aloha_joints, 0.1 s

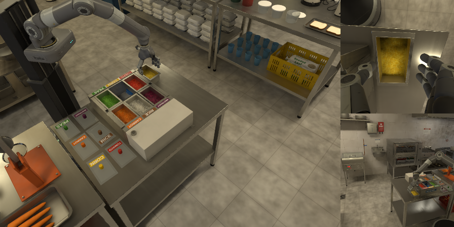R joints 3 61 32 88 -55 49 -22, 635 199 887, 1 1 -100, 56 83 2, 113, tips 0 -69 176, 30 68 178, 0 67 178, -30 67 178. Torso joints 890. Base. Camera 1140 -1083 1929, -18 63 -75, 97 22 -5
[0.055, 1.069, 0.552, 1.544, -0.964, 0.848, -0.379, 0.74, 0.000, -0.069, 0.176, 0.030, 0.068, 0.178, 0.000, 0.067, 0.178, -0.030, 0.067, 0.178, 0.890, 0.000, 0.000, 0.000]

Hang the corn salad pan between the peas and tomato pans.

[0.061, 1.088, 0.535, 1.559, -0.970, 0.812, -0.363, 0.74, 0.000, -0.068, 0.176, 0.030, 0.065, 0.178, 0.000, 0.065, 0.178, -0.030, 0.065, 0.178, 0.890, 0.000, 0.000, 0.000]
